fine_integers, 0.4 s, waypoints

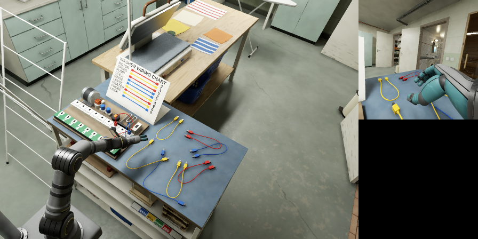R 630 28 1036, 76 4 -65, 37 -85 37, 30, tips 13 18 105, 18 61 105, 3 61 106. Base. Camera -72 -502 2156, 62 29 -73, 53 -84 12
62970,2755,103551,25836,7551,12100,2998,1268,1794,10460,1759,6052,10542,343,6051,10553,0,0,0

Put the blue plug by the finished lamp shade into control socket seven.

61127,-8577,101474,22828,14015,8326,3040,1253,1797,10463,1760,6046,10545,342,6040,10553,-15,22,-1
